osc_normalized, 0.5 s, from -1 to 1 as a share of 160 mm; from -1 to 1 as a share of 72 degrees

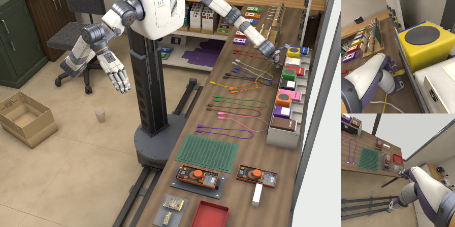R 359 -479 371, 0 0 -100, 100 0 0, 96, tips 15 -12 123, 21 106 124, 4 106 125, -13 107 122, -28 104 102. L 494 512 26, 27 20 -94, 51 -86 -4, 4, tips 18 -33 106, 18 -60 108, 6 -45 63, -10 -43 56, -22 -42 51. Base. Camera 1426 -1067 1237, -59 46 -66, 66 75 -6

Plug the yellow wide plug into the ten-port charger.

[0.000, 0.000, 0.000, 0.000, 0.000, 0.000, -1.00, 0.000, 0.000, 0.000, 0.000, 0.000, 0.000, 0.000, 0.000, 0.000, 0.000, 0.000, 0.000, 0.000, 0.000, 0.000, 0.002, 0.003, 0.001, 0.000, 0.000, -0.008, 1.00, 0.010, -0.069, -0.043, 0.017, 0.053, -0.044, 0.000, 0.000, 0.000, 0.000, 0.000, 0.000, 0.000, 0.000, 0.000, 0.000, 0.000, 0.000]
